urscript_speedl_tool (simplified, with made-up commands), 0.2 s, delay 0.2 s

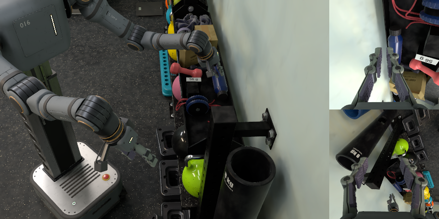R -65 745 537, 41 91 12, -81 30 51, 66. L 226 895 1083, 46 85 24, -89 46 5, 9. Camera 1930, 0 72 70, 100 0 0

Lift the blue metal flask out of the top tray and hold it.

right: speedl(in_tool([0.000, 0.000, 0.000, 0.00, 0.00, 0.00]), a=5)
right: rq_move(96)
left: speedl(in_tool([-0.040, 0.018, 0.040, -0.02, 0.08, -0.03]), a=5)
left: rq_move(159)
